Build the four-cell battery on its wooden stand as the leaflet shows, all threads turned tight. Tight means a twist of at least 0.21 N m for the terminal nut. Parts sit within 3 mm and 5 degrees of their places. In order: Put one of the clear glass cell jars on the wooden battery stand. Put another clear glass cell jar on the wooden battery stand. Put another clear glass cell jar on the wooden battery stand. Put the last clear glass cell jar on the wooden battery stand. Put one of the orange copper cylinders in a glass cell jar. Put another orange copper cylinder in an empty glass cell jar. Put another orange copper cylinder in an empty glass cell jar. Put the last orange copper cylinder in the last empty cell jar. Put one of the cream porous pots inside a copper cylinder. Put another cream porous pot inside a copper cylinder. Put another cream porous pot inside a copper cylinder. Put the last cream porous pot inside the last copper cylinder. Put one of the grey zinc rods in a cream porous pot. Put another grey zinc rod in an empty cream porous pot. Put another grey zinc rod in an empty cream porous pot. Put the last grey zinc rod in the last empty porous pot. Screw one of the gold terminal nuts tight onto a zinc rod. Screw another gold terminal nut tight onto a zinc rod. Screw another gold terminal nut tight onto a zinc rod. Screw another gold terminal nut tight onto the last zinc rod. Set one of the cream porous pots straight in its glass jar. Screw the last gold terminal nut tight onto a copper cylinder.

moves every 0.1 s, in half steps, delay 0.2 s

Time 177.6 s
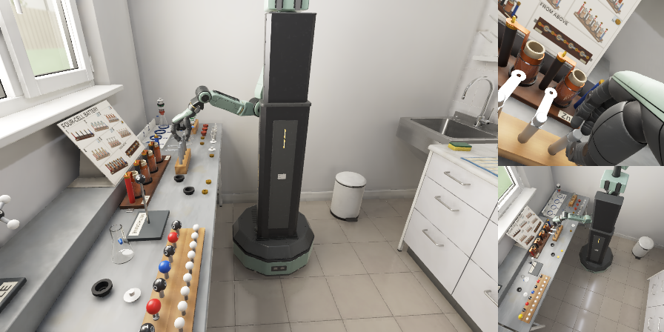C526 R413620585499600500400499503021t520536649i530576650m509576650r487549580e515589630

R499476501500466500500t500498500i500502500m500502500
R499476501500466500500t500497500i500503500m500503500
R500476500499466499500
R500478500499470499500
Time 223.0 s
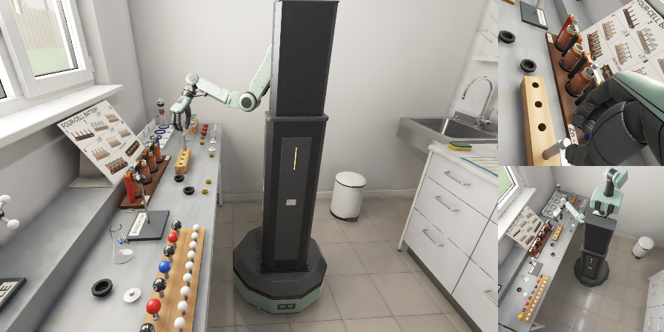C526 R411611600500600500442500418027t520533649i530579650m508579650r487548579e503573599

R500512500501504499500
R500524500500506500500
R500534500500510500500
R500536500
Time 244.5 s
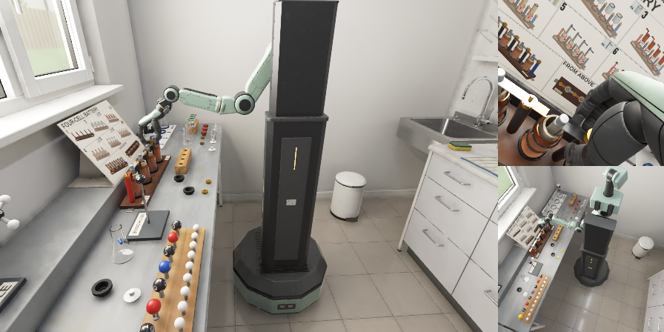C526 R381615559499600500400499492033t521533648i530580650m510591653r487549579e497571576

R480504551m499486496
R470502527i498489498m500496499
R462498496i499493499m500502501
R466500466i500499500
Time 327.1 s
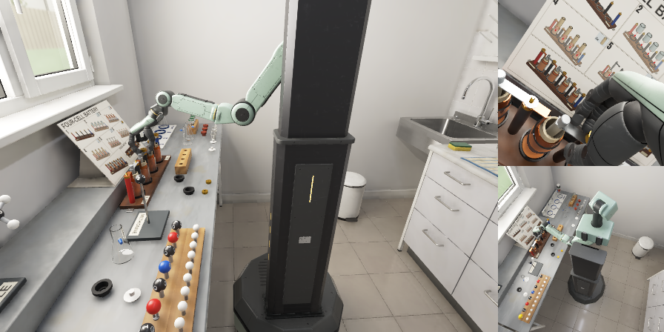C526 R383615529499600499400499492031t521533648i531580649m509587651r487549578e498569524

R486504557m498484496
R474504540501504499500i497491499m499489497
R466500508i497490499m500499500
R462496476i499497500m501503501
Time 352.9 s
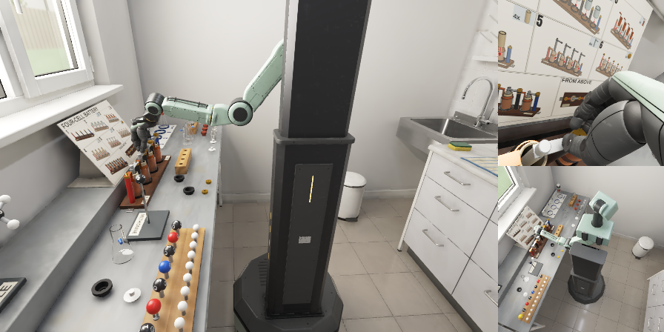C526 R379615533496600504424494564014t530543647i531573649m507581651r487551567e493567515

Rt489488501i500508501m501500499r500499506
Rt489490501i500507502m501498500r500499507
Rt496497500i500503501m500497500r500499506
Rt501501500i500499500m500498500r500499505
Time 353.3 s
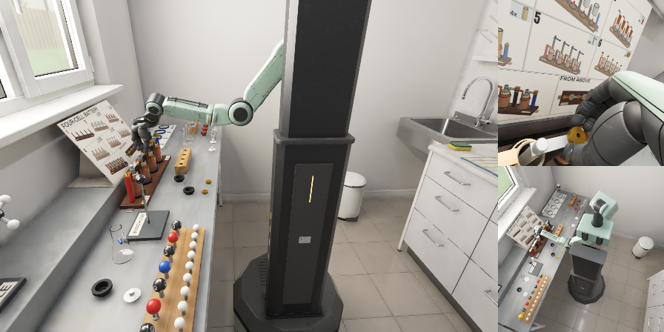C526 R380616534496600504424495564033t519530648i530582650m508583650r487550575e494567516

hold
hold
R501500501500474500500
R503500503500450500500
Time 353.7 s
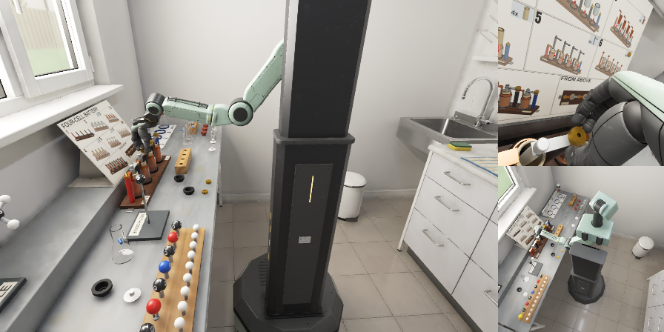C526 R380616534496600504424495564031t520531648i530581650m508581650r487549579e494567515

R504502504500442500500
R501500504499442501500
R500500503497442500500
R499498501499442499500
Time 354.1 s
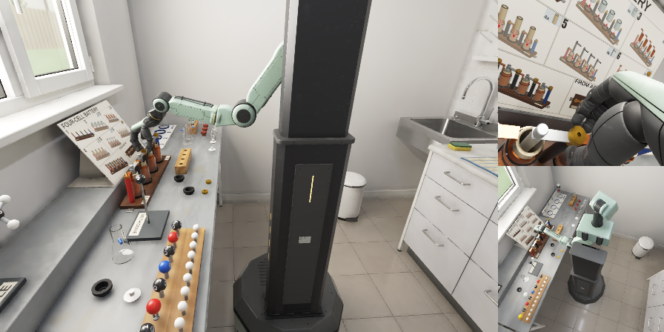C526 R380616534495600502404495529030t520531648i530581650m508581650r487549579e498570521

R499498501499440501500
R499500501499442501500m500499500
R500500503499450501500t500504500i500496500m500496500
R499498501499462501500m500495500
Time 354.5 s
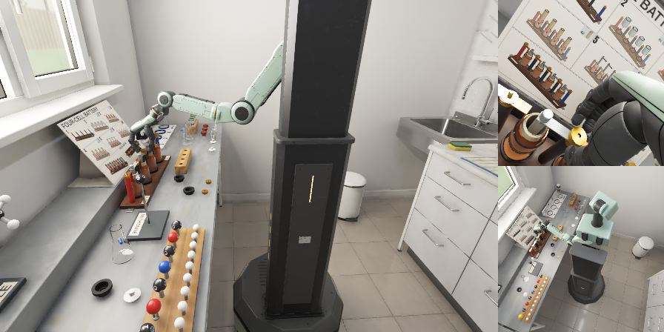C526 R380616534495600500401495485030t520531648i530581650m508580650r487549579e496568527

R500500500499478499500t500504500i500496500m500495500
Rt500504500i500496500m501500500
R501500499500512500500t500499500i500496500m500501500
R504498499500530500500t500502499i500499499m500498499
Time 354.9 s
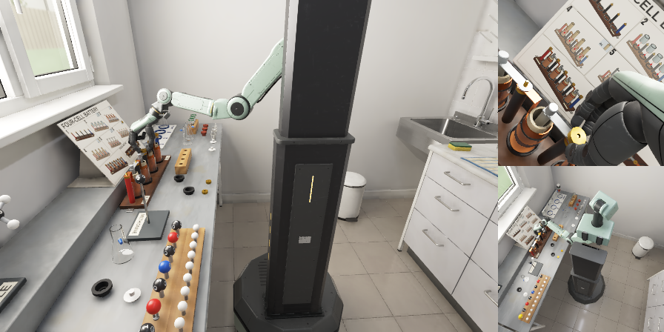C526 R379616534495600499406495466022t520535649i531576650m508576650r487549579e493565530

R503500497500540500500t501513496i499495498m499492497r500500498
R501500499500546500500t502523493i498490496m499487495r500500496
R501500499500548500500t503528490i498487496m499484494
R500498500500550500500r500500497
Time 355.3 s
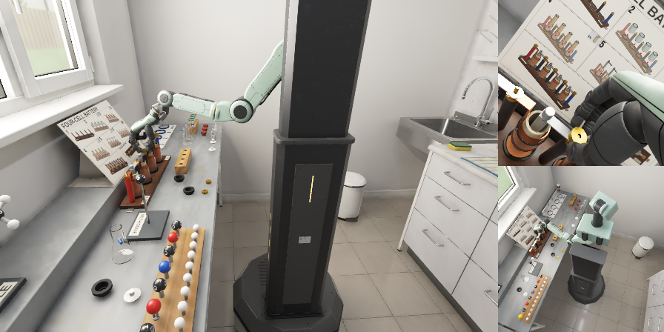C526 R380616534495600500400495494018t519538647i531575649m508576650r487549577e497568526

R500498500501552501500t506526491m500484493r500500497
R500498500501552501500t509526491m500483493r500500497
R500498500500550500500r500500497
R501500501501550499500m499482492r500501497
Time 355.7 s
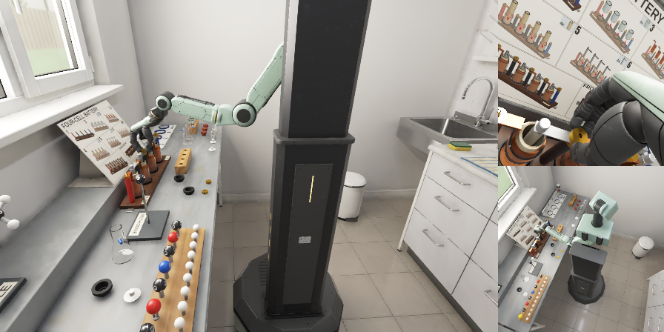C526 R380616533495600501405495531017t516539647i531573649m508577650r487549573e498570520

R501500501501546499500
R503498503501540499500r500501497
R501498501500526500500
Rt510526491r500501498
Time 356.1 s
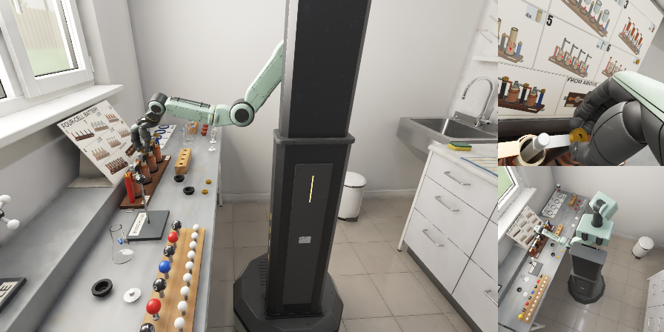C526 R379616533496600503421495561017t516539648i531573649m508577651r487550570e494567516

hold
hold
Rt502521492i498493497m499484493r500501499
R506500503t500509497i499497499m500493497r500501500
Rt499500500i501500500m500500501r500499500
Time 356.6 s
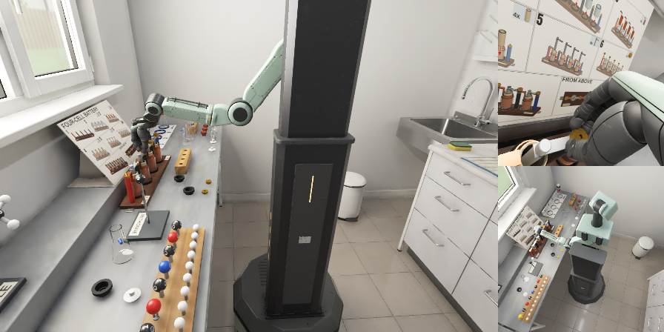C526 R379616533496600503423495564016t523539648i530572649m508577651r487551567e494567515

Rt500499500i500501500m500501500r500499501
hold
Rt500499500i499500500m500500499
Rt500498500i499501500m500501500
Rt500496500i500503500m500504500
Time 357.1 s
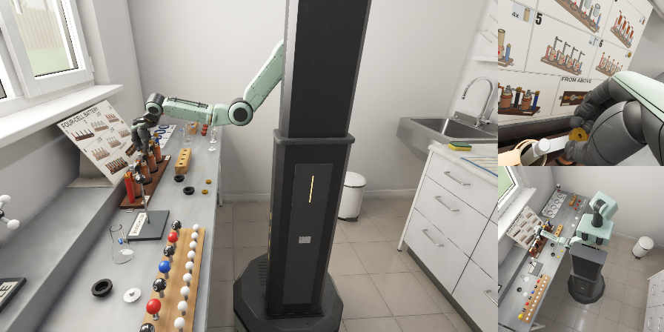C526 R379616533496600503424495565021t523537648i531575649m508580651r487551568e494567515

hold
Rt500498500i500501499m500501500
hold
hold
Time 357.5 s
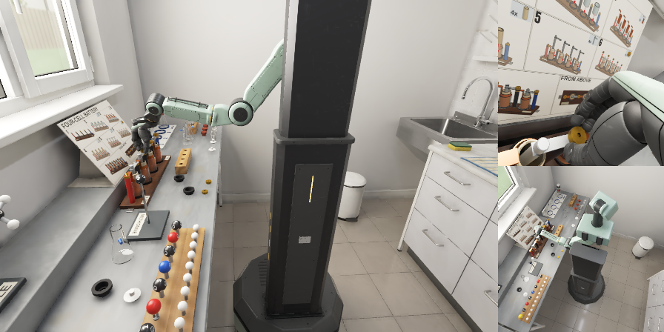C526 R380616534496600503424495565028t523533648i531578649m508583651r487551568e494567516

hold
Ri499499500
R501498501500490500500
R503498503501466499500i500498500
R503500503501448499500
R501500504500442500500
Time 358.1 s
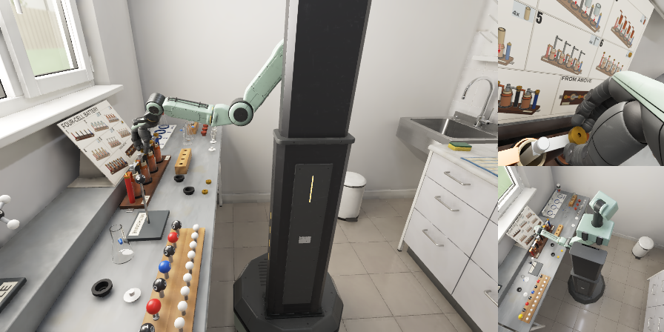C526 R380616534496600503420495559028t523533648i530578649m508582651r487551568e495568517

R501500504499442501500
R500498503499442501500
R500498500497442500500
R499500501497442500500i500498500
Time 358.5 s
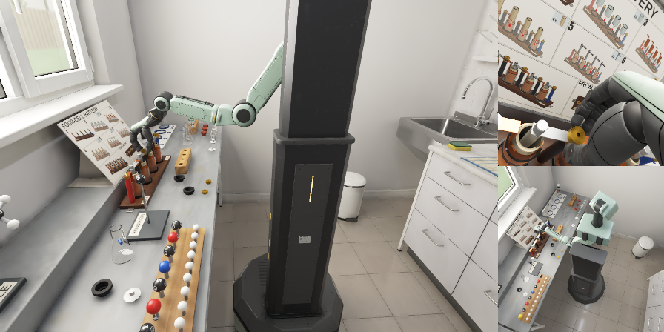C526 R380616534495600502402495520028t523533648i531578649m508582651r487551568e498570523

R500500503500444500500t497500501i500503501m500495499r500498512
R500500503500452500500t497502501m500493499
R499498501497464500500t498504500m500493499r500499508
R500498500497482500500t499505500m500497500
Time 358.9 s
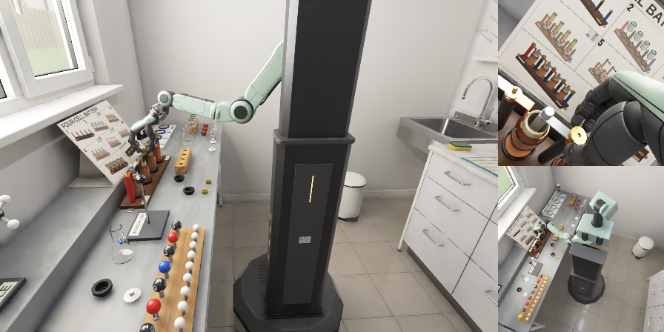C526 R380616534495600500403495477027t521533649i531579650m508579650r487548575e494566529

R501498499500498500500t500501500
R501498499500518500500t501512497i499494499m499494498r500500498
R501500499500534500500t502523492i498489497m499488495r500500496
R503500497500542500500t503530489i498486496m499485493
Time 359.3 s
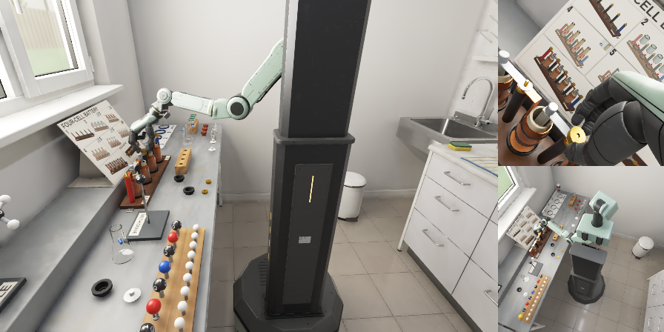C526 R379616535495600499405495468023t520536649i531580650m508576651r487548579e494566529

R500498497500548500500t504527490r500500496
R500498497500550500500t505527490m499483493r500500497
R501498499501550501500r500500497
R500498497501552501500t509527490r500501497
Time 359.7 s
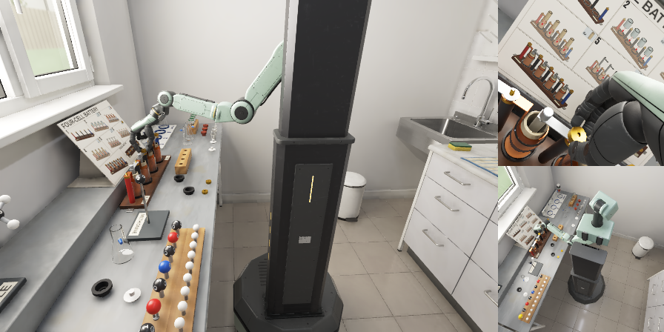C526 R380616534496600500400496501017t516539648i531575649m508576650r487548574e497569524

R500498497500552500500
R500498494500552500500t512527490i498487496m500486493r500501497
R499498493501550499500
R497496492503544500500i497485495m501491496r500501498
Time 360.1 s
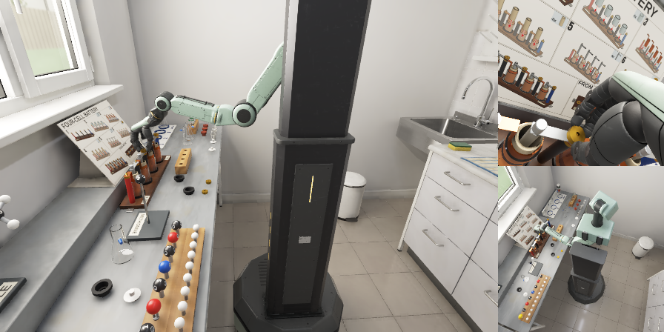C526 R380616535496600502408495538013t514541647i531577650m507570649r487549571e497569519

R497496492501534501500
R496494490500520500500t514524491i497483495m500495498r499502499
R493494487500506500500
hold
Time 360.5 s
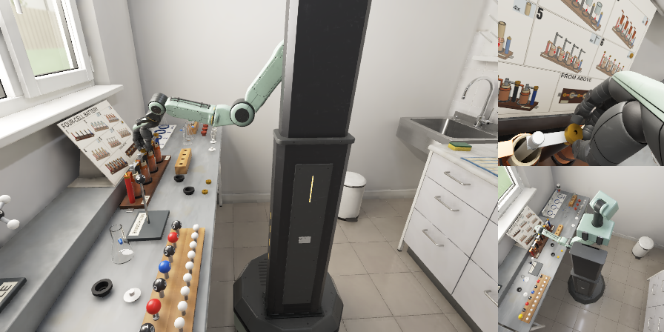C526 R381616535496600504423495564010t514543646i531578650m508566647r487551568e494567516

Rt516524491i496482494r500500499
R492496489t511517495i497487496m500498499
R493496490t503505499i499496499m500499500r501500500
Rt500499500i501500500m500501500r500500501
Ri501501500
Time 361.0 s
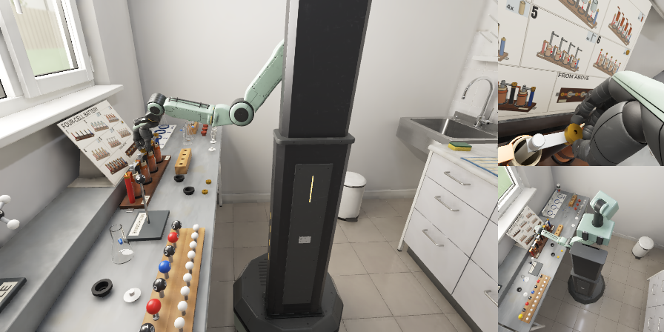C526 R381616535496600504424495564011t513543647i531579650m507567647r486552567e494567516

Rt501500500m500501500
Rt502500500i500501500m500501500
Rt502497500i500503500m500503500
Rt504492501i499505500m501510501r500498504
Rt506490501m502513502r500499506
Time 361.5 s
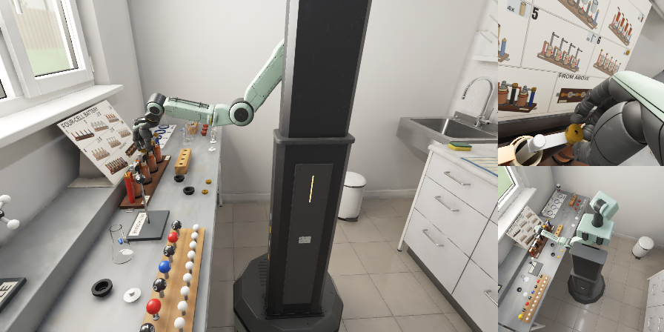C526 R381616535497600504424495565015t512541647i532581650m507569647r486552568e494567516

Rt505494501i499501500m502512502r500499506
Ri499498500m502508501r500499506
Ri500497500m500501501r501498505
R501498504i500497499m499497500
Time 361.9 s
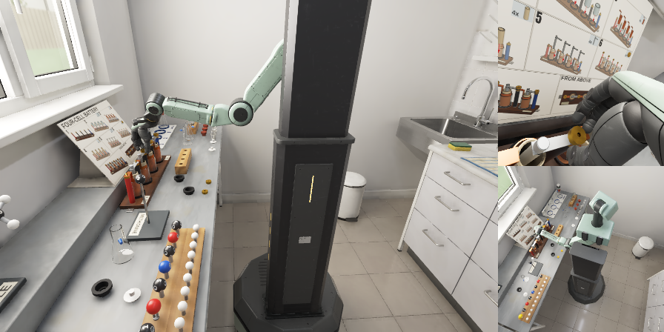C526 R380616533496600504423495564033t519531648i531585650m509583649r486550575e494567515

Ri500498500m499496500r500499502
R499500499r500500501
R500498497
R501488499
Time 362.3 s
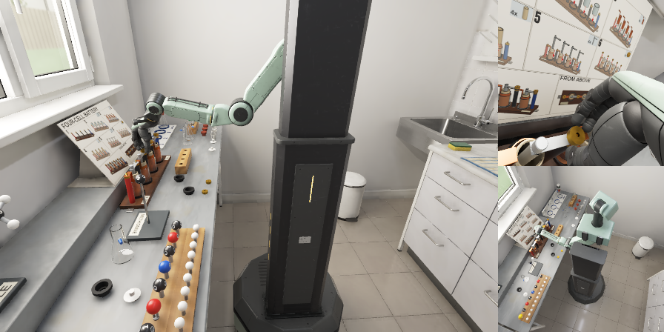C526 R380616534496600504423495564031t519531648i531581650m508581650r487548579e494567516

R507476499
R520460497500498500500
R535454496499494499500t501497501i500502500m500503500
R558470493500490497500t501494501i500506500m500506500
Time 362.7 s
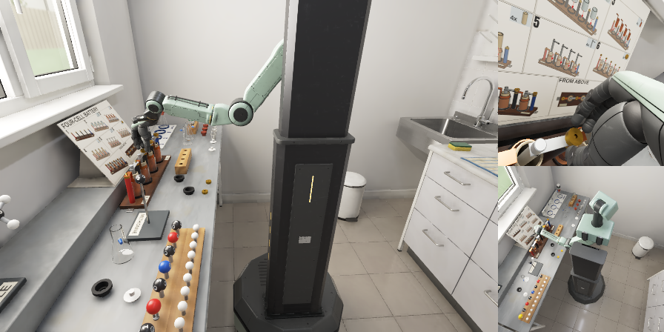C526 R381612534496600504423495564030t519531648i531581650m508581650r487548579e495568515

R581496490500488497500t500495500
R595518488499486499500
R603530488497484497500
R603534488499482496500
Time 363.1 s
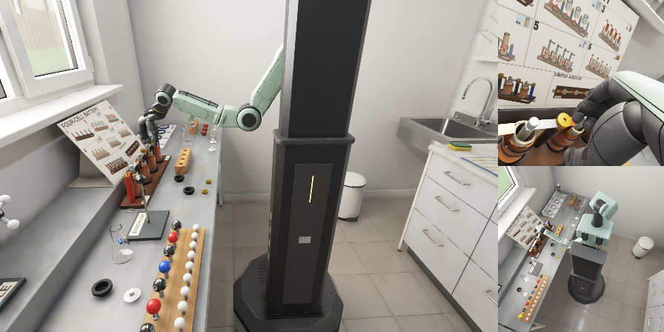C526 R395607532496600503419495558041t519526649i531587650m508586650r487548579e510577516

R603534488499484496500
R603536488499484496500
R602538486499484496500
R598548488499484496500
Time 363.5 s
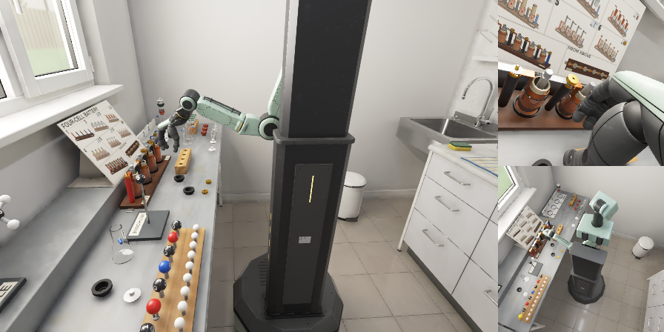C526 R418614529498600502412497547042t519526649i531587650m508587650r487548579e533584516

R591558489497486497500
R583566490497486497500
R578570490497488497500
R568564492499490499500
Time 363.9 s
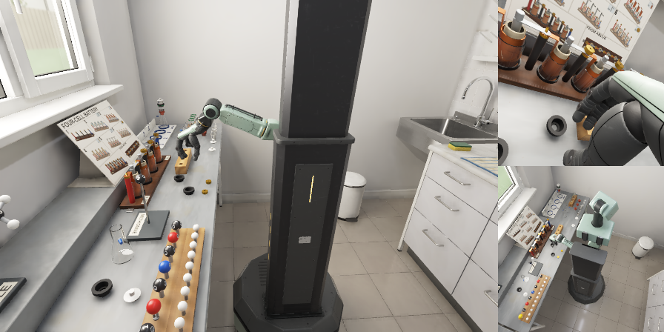C526 R439626526499600501407499537042t519526649i531587650m508587650r487548579e555587515

R558554493499492499500
R541538496500494500500
R523522497500496500500
R508510497
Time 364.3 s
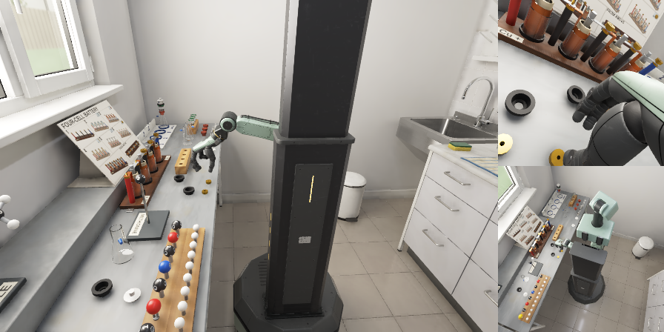C526 R453639524500600500404500529042t519526649i531587650m508587650r487548579e570585514

hold
R500500500
hold
R500500500
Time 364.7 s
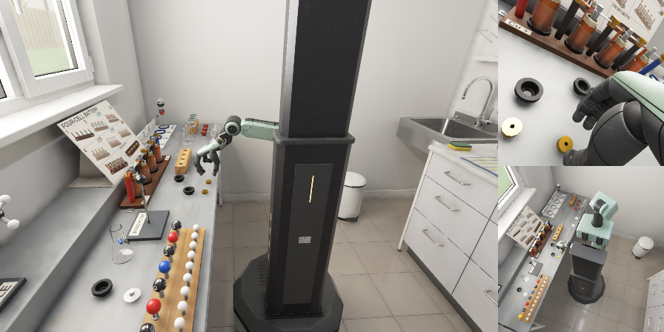C526 R455641524500600500404500528042t519526649i531587650m508587650r487548579e571585514

R500506500
R499514501
R500528503
R500536503500498500500
R501538501
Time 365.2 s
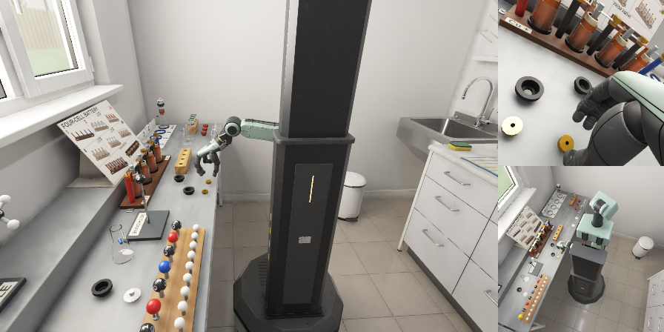C526 R455643524500600500404500528042t519526649i531587650m508587650r487548579e571585514

R500532500t500502500i500497500m500498500
R500524500t500505500i500494500m500495500
R500514500t500505500i500494500m500495500
Rt500504500i500494500m500495500
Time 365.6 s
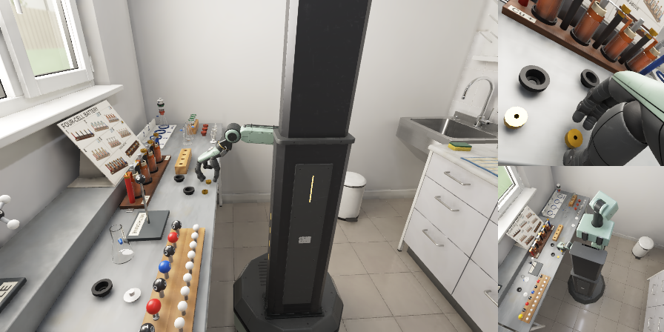C526 R455651524501600500404501527040t519527649i531585650m508586650r487548579e570585514

R500502500t500504500i500494500m500495500
Ri500494500m500495500
Rt500504500i500493500m500495500
Rt500504500i500493499m500495500
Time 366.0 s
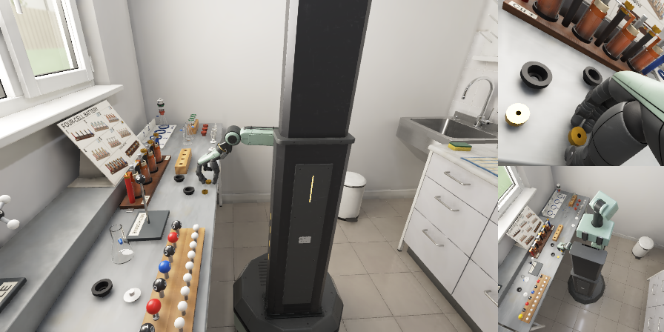C526 R455652524500600500404500527026t520532649i531577650m508579650r487548579e570585514

Rt500499500m500495500
Rt500505499m500498499
Rt501514496i499494498m500496497r500500497
Rt502522494i498491497m500493496r500500496
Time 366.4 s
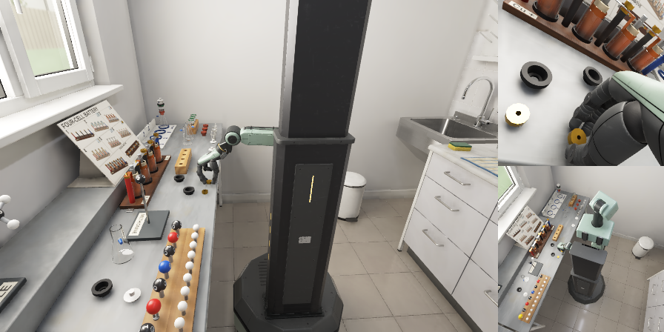C526 R455652524500600500404500527021t519532649i531572650m508574650r487548579e570585514

Rt502521494i498490497
R500498500m499491496r500500497
R497488500i498489496r500500497
R490476499500498500500r500500497
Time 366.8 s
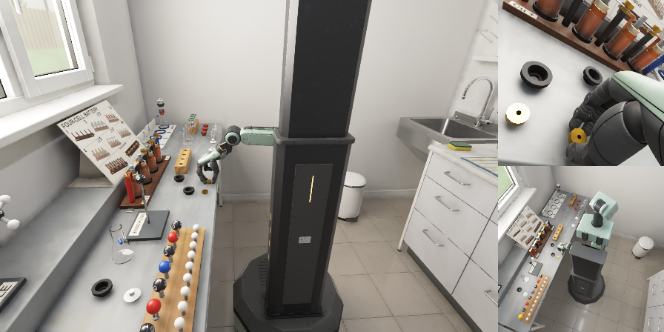C526 R455652524500600500404500527018t519536648i531572650m508574649r487548576e570585514

R477458494500496500500m500491497r500501497
R463444491500494500500r500501497
R441438486501492499500
R427436480500490500500r500501497
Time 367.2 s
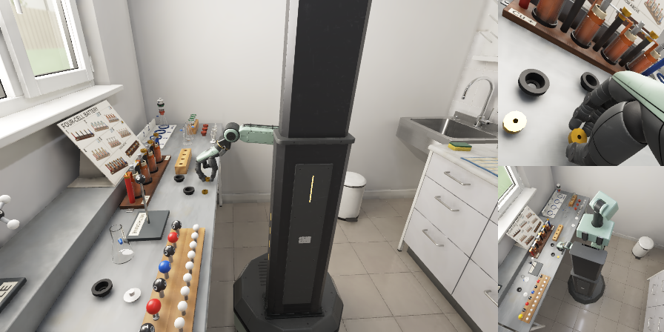C526 R451645524500600500403500526018t519535648i532571650m508574649r487549571e566586515

R421436480499490499500
R421436480499490499500
R421436480500490500500t503520494r499502499
R421438480500490500500
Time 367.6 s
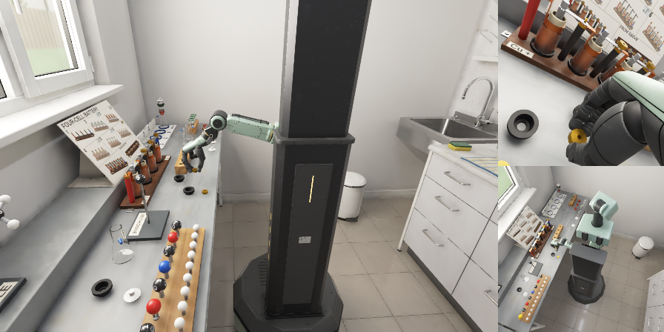C526 R435631520501600500402501518018t519535648i532571650m508574650r487550568e548586516

R417444479500488500500
R412452477499488501500
R408462476499488501500
R405468476501486501500
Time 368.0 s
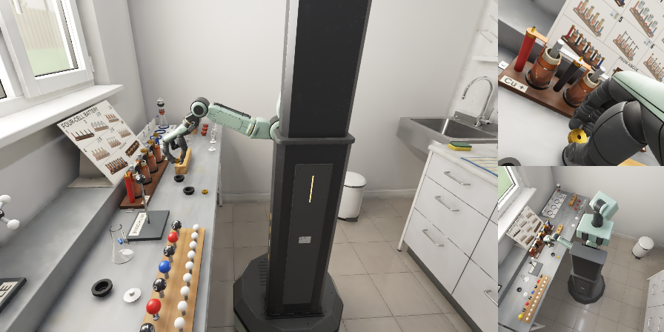C526 R417618515501600501400501510018t520535648i532571650m508574650r486552567e527583516

R404470474501486501500
R407472477499488501500
R417480479499490501500
R432490483500490503500
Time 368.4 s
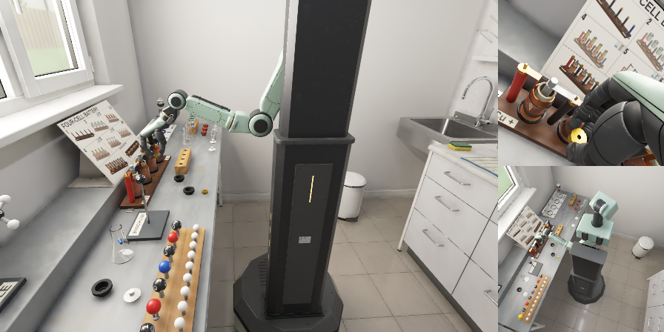C526 R396611509501600501400501500018t520535648i532571650m508574650r486552567e506575515

R453498487
R473500493500496503500
R490500499
R499500501499500501500
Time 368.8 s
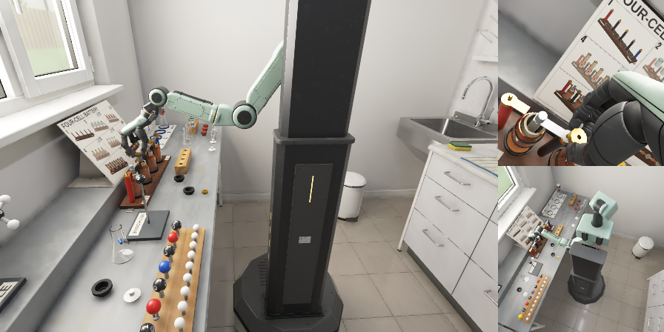C526 R382609506501600501400501494018t520535648i532571650m508574650r486552567e496568514

hold
hold
R499506499
R497512497
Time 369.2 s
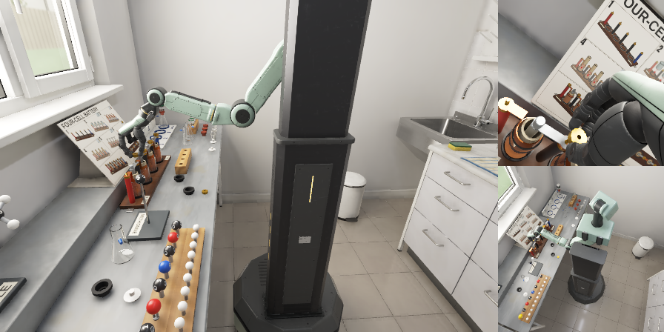C526 R382609506500600500400500493018t520535648i532571650m508574650r486552567e496568514

R497516497
R499516499
R500514500
R500512500
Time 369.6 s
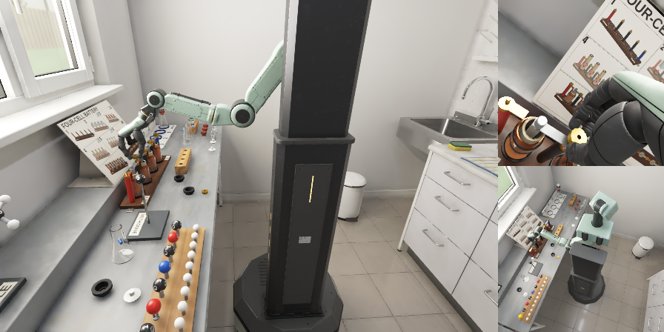C526 R381612505500600500400500493018t520535648i532571650m508574650r486552567e496568514

R503510500
R503510500
hold
hold
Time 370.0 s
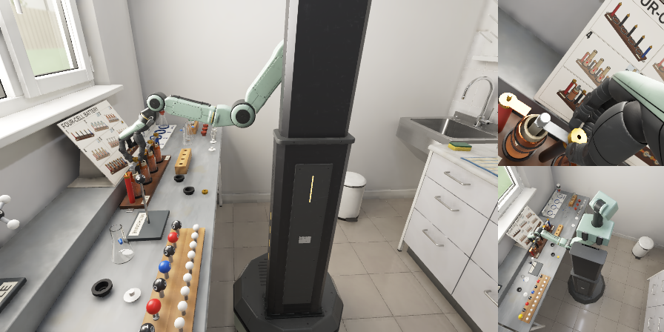C526 R381615505500600500400500493018t520536648i532571650m508574650r486552567e496569514

Rt502515496i498492498m500494498
R500504500500502500500t500505499i499497499m500498499
Rt500499500i500500499m500500499
Ri500501500m500501500
